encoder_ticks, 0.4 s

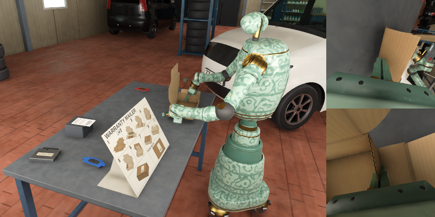R joints 32 29 -51 107 51 -101 82, 470 -150 819, 41 2 -91, 3 -100 0, 3. L joints 35 50 -50 85 134 -70 22, 441 199 846, 2 -83 -56, 1 -56 83, 3. Torso joints 352. Base. Camera 202 1614 1571, 22 -88 -43, -96 -26 4
2407,2377,1473,3265,2624,897,2978,3,2448,2620,1481,3017,3573,1248,2301,3,352,0,0,2048

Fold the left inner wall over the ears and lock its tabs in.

2403,2377,1468,3253,2606,917,2972,0,2453,2597,1484,3051,3577,1273,2326,45,351,0,0,2048
